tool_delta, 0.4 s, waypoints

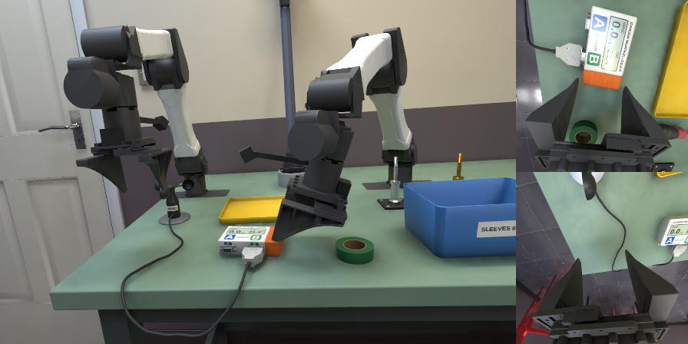R -230 141 570, 1 100 -5, 100 -1 -6, 75. L 23 220 516, -30 95 6, 20 1 98, 75. Camera 264, -2 22 97, 100 7 0

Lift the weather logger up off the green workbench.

L497500530501501501500
